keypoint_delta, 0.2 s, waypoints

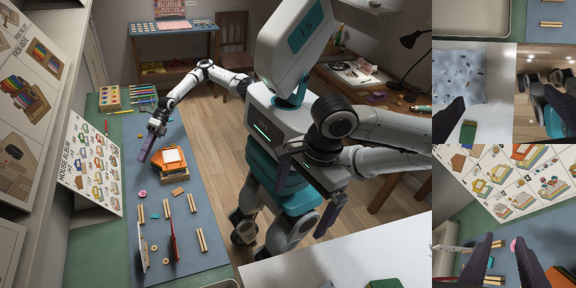R -286 773 791, -34 55 -76, -6 79 60, 36. L 204 509 368, 0 100 0, -45 0 89, 128. Base. Camera 912, 2 65 76, 100 -3 0

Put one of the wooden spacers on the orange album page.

R511495459509533514507521527 L500500500 B500500500
